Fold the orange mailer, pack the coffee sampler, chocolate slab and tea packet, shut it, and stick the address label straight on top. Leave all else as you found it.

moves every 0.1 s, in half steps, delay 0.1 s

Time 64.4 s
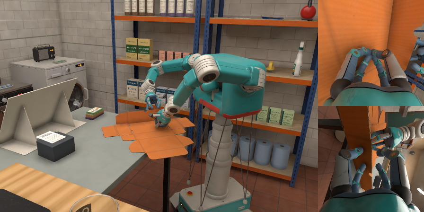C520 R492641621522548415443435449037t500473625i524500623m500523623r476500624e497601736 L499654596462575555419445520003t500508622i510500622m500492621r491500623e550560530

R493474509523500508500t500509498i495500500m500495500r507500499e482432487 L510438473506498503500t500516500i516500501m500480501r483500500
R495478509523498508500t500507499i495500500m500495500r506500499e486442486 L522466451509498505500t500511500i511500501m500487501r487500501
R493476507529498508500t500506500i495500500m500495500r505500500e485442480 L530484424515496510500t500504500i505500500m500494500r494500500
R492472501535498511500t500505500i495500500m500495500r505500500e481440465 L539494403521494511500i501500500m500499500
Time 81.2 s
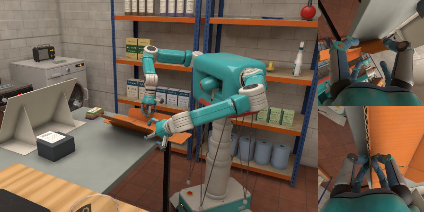C520 R483650612492599488402490483003t500491619i507500619m500508619r491500620e485572686 L494631512449555566428515432072t500543623i543500623m500457623r457500623e590582493

R514496490500522500500i481503485m499479484r522503484 L462488494515484478500
R513496492500524500500i481503485m499478483r522503484 L462488494517486478500
R514498490500526500500i481503485m499479484r522503484 L464498501515488484500
R517498484500530500500i481503485m499479484r522503484 L467516517507494491500
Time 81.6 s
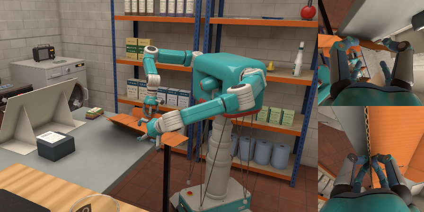C520 R486650609489599490401490503003t500491619i507500619m500508619r491500620e485572682 L484630511450554568441536428072t500543623i543500623m500457623r457500623e577583499

R517496480500534500500i481503485m499479484r522503484e506496471 L471532530
R517496480500534500500i481503485m499479483r522503483e509494467 L473538534e469522520
R517498478502534500500i481503485m499479483r522503483 L473538532
R516498476502536500500i481503485m499479483r522503483 L471534532
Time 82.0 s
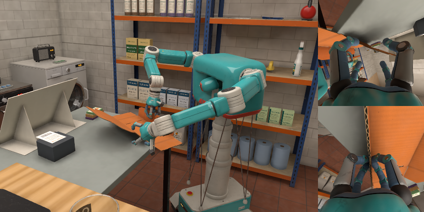C520 R489650605487599492403490524003t500491619i507500619m500508619r491500619e486571678 L479637517451554568442538428072t500543623i543500623m500457623r457500623e572587502

R514498476500536500500i481503485m499478483r522503483 L473540532
R512496473500536500500i481503485m499478483r522503483 L471538532
R511496479500528500500i481504485m499479483r522503483 L476530527
R508498489500514500500i481504485m499478483r522503483 L490512515
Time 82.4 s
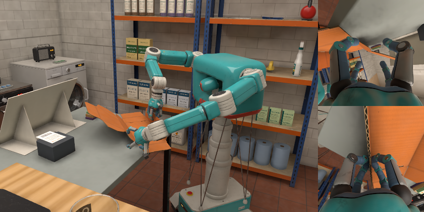C520 R492650599486599496414490550003t500491619i507500619m500508619r491500619e489572669 L472646524451554568442537428072t500543623i543500623m500457623r457500623e563594510

Rt500509494i481504485m499478483r522504483 L499500504
Ri481504485m499478483r522504483
Ri481504485m499478483r522504483
R499498506501498494500t500505497i489502493m499487492r513502492 L499498508
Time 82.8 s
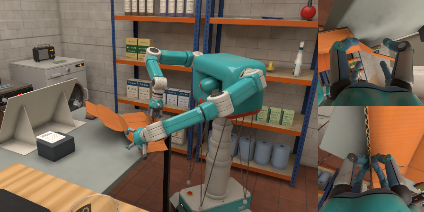C520 R492650599486599497415490551003t500491619i507500619m500508619r491500619e489572668 L471647525451555568442537428072t500543623i543500623m500457623r457500623e563595510

R494502513505498481500t500501500i499500500m500499500r501500500 L495498519503498496500
R489506521510496471500t500499500i501500500m500501500r499500500 L490498529505498493500
R486510524511494467500t500499500i501500500m500501500r499500500 L487498530505498493500
R486514524511494467500 L488500528505498493500
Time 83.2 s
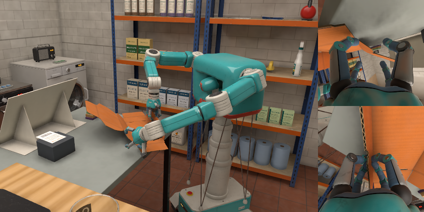C520 R491650602501600501413500549007t500489620i509500620m500509620r490500620e488575670 L470647529452555569444541428072t500543623i543500623m500457623r457500623e562595511

R489514523509496467500 L487500530505496493500
R493518517508496475500 L489498535505498493500
R499526510t500502498 L488498541503500494500
R501532504t500503498i499500499m500499499r502500499e503516496 L485498546503502496500
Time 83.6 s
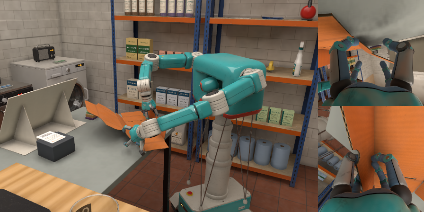C520 R489653606521598507413516546010t500487620i510500620m500510620r488500621e487582672 L467647536454555570447546429072t500543623i543500623m500457623r457500623e559595514

R503532505t500504498e501516492 L484496552502502498500
R504524503m500498499r502500498e501516494 L481494556502502498500
R506518503e501514496 L483496556500504498500
Rt500503499i499500500r502500499e501512496 L481496556500504498500
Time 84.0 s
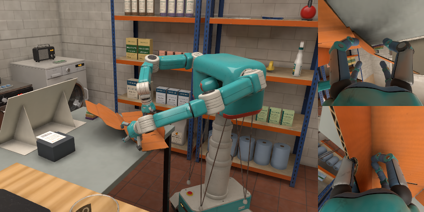C520 R489657606521598506413515546008t500489619i509500618m500510618r489500620e487584671 L463647547456554572447549430072t500543623i543500623m500457623r457500623e555595518

Rr503500499 L481498556500504498500
Ri499500501m500499502 L491496545500508502500t500503500i503500500m500498500r497500500
L512492526492516511500
L527488510487522518500t500505500i505500500m500496500r496500500
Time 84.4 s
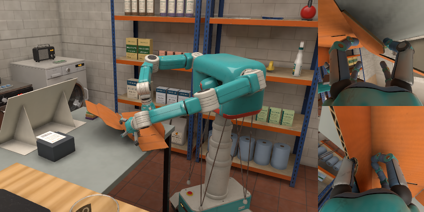C520 R489657606520598506413515546007t500489620i509500618m500509618r489500620e487584671 L461647558460555573443548433074t500544623i544500623m500456623r456500623e551595524

L532486503487524520500t500503500r497500500
Rt500504498i499500502m500499503 L532488505487524520500t500504500i505500500m500495500r495500500
Rr504500499 L534488505487524518500t500503500i503500500
L534488503489526517500t500507500i506500500m500493500r494500500
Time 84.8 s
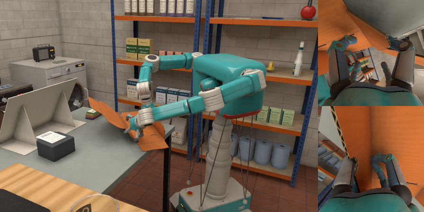C520 R489657606520598506413515546007t500489620i509500619m500509619r489500620e487584671 L468645559464556574426531441084t500549623i549500623m500452623r452500623e555592518

Rm500500502r504500498 L531492497492526513500m500495500r495500500
Rm500500502 L529496492495524509500t500508499i507500500m500493500r494500500e503492494
Rt500505497 L529498492495526505500t500506499r495500500e502494500
Rr504500497 L529498492495526505500t500507499i506500500m500494500r494500500
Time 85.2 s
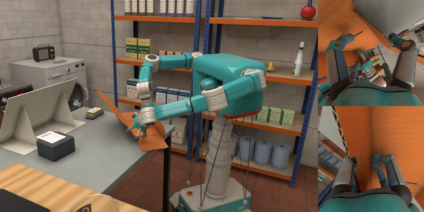C520 R489657606520598506413515546007t500489620i508500619m500509619r489500620e487584671 L476644558475558577412520457102t500559623i556500623m500444623r445500623e557590515

Ri500500501 L529498494495526507500t500506499i505500500m500495500r494500500
Rm500501502r505500497 L526496492495520503500t500505500i505500500m500495500r495500500
L517494494496512497500t500505500i506500500m500494500r494500500
L511494496495506493500t500505500i505500500m500495500r495500500
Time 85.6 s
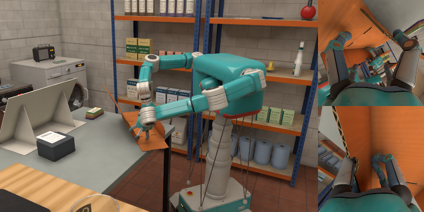C520 R489657606520598506413515546007t500489620i508500619m500509619r489500620e487584671 L481643557484560579406517469114t500567622i561500623m500439623r439500624e558590514

Rt500505496 L507494497495504491500t500506500i506500500m500493500r493500500
Rt500506496 L507494497495502491500t500505500i505500500
Rm500501503 L507494497493500491500t500504500i506500500m500494500r494500500
L507494497493502491500i506500499m500495499r495500499
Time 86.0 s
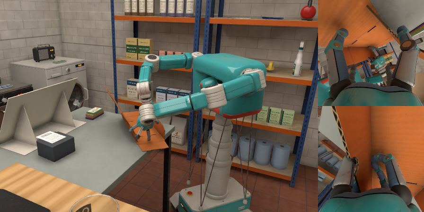C520 R489657606520598506413515546007t500489619i508500619m500509619r489500620e487584671 L482643556490563577407521470126t500575621i569500623m500431623r431500623e557588515

Rm500502503r506500497 L505492497495502491500t500501499i506500498m500494498r494500498
Ri501500501 L506494499495502493500t500501498i506500497m500494497r494500497
L508496501494502497500t500502498i506500497m500494497r494500497
L508498501494500499500t500501499
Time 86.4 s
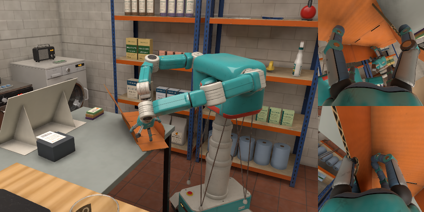C520 R489657606520598506413515546007t500489619i508500619m500509619r489500620e487584671 L484642555495567574408525471126t500577620i576500621m500424621r424500621e556586516

L508500501494500501500t500503498i506500497m500494497r494500497
Rt500507496 L510502503494502501500t500500499i504500498m500496498r496500498
L509500505494502501500t500503497i506500495m500494495r494500495
Rm500503503 L510502503491502503500t500501499i504500497m500496497r496500497
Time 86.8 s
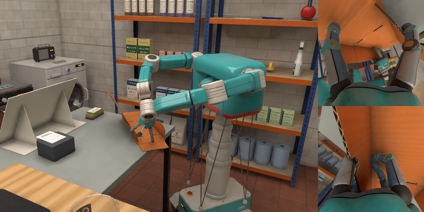C520 R489657606520598506413515546007t500489619i509500619m500509619r489500620e487584671 L486642556495571571407523471126t500580617i581500618m500419618r419500619e557583515

L508504503487502506500t500503498i506500496m500494496r494500496
Rr506500496 L505506505482502511500m500496497r496500497
Rm500503504 L505508507476502515500
L501510506477502517500i501500499
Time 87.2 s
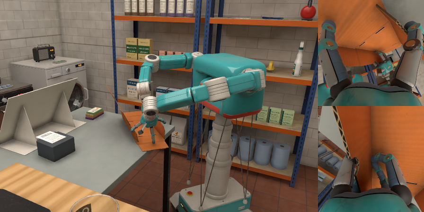C520 R489657606520598506413515546007t500489619i509500619m500509619r489500620e487584671 L487644557491578563406514470126t500584615i587500614m500413614r413500614e559580513

L497508506485502518500t500499501
L495508503492500515500
Rt500507496 L498510502
L500510500
